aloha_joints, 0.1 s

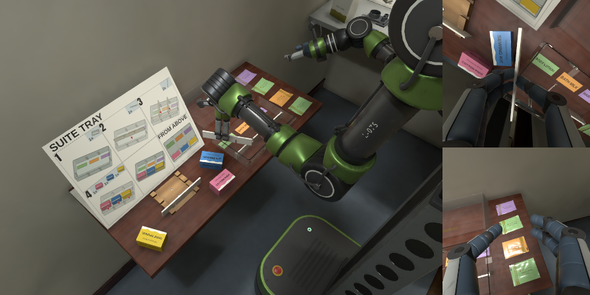R joints 14 -21 117 51 -61 56, 502 -240 201, 75 -13 -64, -17 -99 0, 44, tips 0 -31 145, 12 30 147, -12 30 147. L joints -4 1 96 28 -81 123, 484 151 112, -9 9 -99, 47 -87 -12, 0, tips 0 6 144, 12 -8 146, -12 -8 146. Torso joints 817. Base. Camera 56 664 895, 40 -47 -79, -74 -67 2
[-0.074, 0.021, 1.682, 0.496, -1.410, 2.149, 0.00, 0.000, 0.006, 0.144, 0.012, -0.008, 0.146, -0.012, -0.008, 0.146, 0.244, -0.359, 2.043, 0.891, -1.072, 0.970, 0.35, 0.000, -0.031, 0.145, 0.012, 0.030, 0.147, -0.012, 0.030, 0.147, 0.817, 0.000, 0.000, 0.000]

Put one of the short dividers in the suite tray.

[-0.242, 0.091, 1.569, 0.566, -1.481, 1.965, 0.00, 0.000, -0.019, 0.128, 0.012, 0.013, 0.135, -0.012, 0.013, 0.135, 0.245, -0.359, 2.043, 0.893, -1.073, 0.969, 0.34, 0.000, -0.031, 0.145, 0.012, 0.030, 0.147, -0.012, 0.029, 0.147, 0.817, 0.000, 0.000, 0.000]
